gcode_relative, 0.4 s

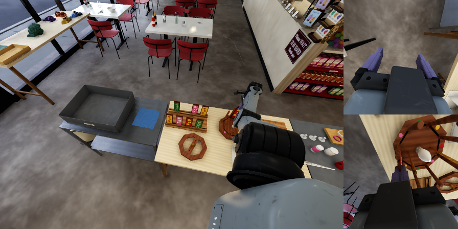R -46 -850 191, 0 0 -100, -18 98 0, 5. L 277 168 249, 18 0 -98, 0 -100 0, 94. Base. Head -66 55. Camera 190 -66 980, 24 -52 -82, -91 -41 0

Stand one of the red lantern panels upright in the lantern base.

T1 G91 G1 X0.2 Y0.1 Z-19.8 A0.0 B0.0 C0.0 S0.5
